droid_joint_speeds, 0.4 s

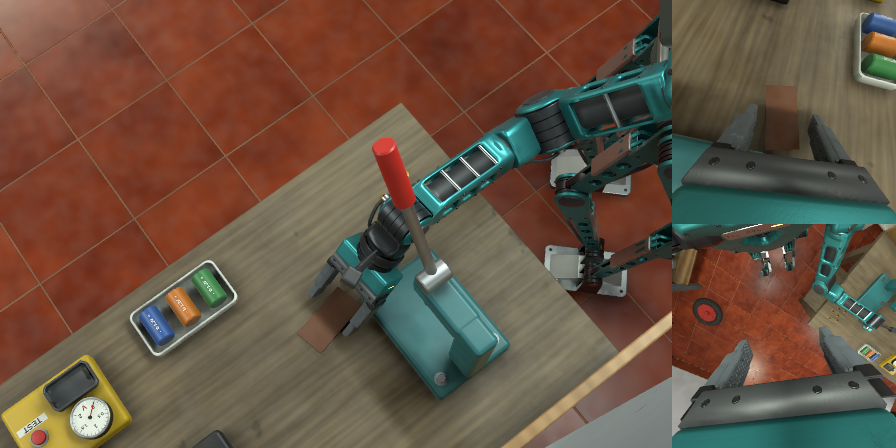R joints 158 0 -103 58 -23 115 -115, 283 27 553, 0 0 -100, 0 100 0, 94. L joints 40 -5 48 82 146 63 1, 549 528 28, 44 52 -73, 76 -65 0, 72. Torso joints 233. Camera 429 850 1379, 10 -32 -94, -99 -14 -5

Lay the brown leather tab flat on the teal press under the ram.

[0.00, 0.00, 0.00, 0.00, 0.00, 0.00, 0.00, 0.00, -0.02, 0.01, 0.01, -0.06, 0.01, -0.07, 0.02, 0.61, 0.000]
